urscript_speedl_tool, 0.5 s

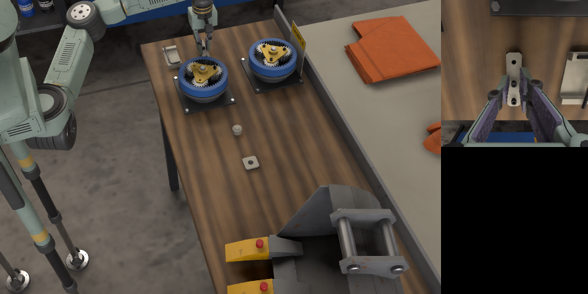R -59 1150 1333, 0 100 -1, -96 -1 -29, 16. Base. Camera 1181, 0 79 62, 100 0 0

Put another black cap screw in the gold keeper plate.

speedl(in_tool([0.000, 0.000, 0.000, 0.00, 0.00, 0.00]), a=5)
rq_move(241)
set_base([0.000, 0.000, 0.000])
